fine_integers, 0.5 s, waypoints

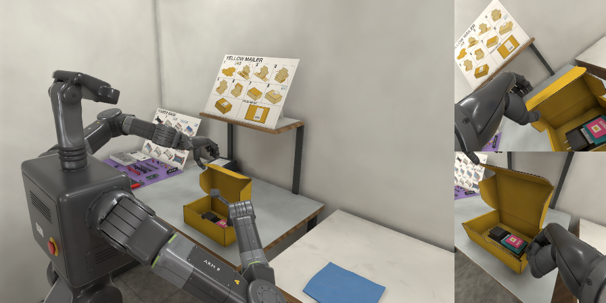R 447 -118 90, 3 53 -85, 96 22 17, 0, tips 21 44 81, 17 48 124, 6 44 74, -10 40 67, -22 39 60. L 503 49 262, 42 -4 -91, -90 8 -42, 50, tips 15 -14 124, 21 -79 125, 4 -80 125, -12 -79 121, -27 -82 109. Base. Camera -276 -806 720, 67 66 -34, 70 -72 0
44679,-11847,8980,-16697,-21926,-6491,0,2144,4403,8053,1722,4804,12406,581,4358,7440,-996,3994,6660,-2229,3873,6009,50325,4894,26250,-18940,20791,-4586,4999,1496,-1449,12434,2087,-7933,12511,418,-7963,12533,-1235,-7940,12118,-2737,-8181,10921,0,0,0

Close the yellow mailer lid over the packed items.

44642,-11918,7360,-16800,-21863,-6116,0,2204,4344,8116,1434,5765,12697,580,4358,7432,-998,3994,6651,-2231,3890,6038,52089,4707,27319,-20857,22892,-634,4987,1504,-1453,12435,2082,-8018,12550,417,-7951,12532,-1232,-7954,12121,-2740,-8194,10919,4,6,0
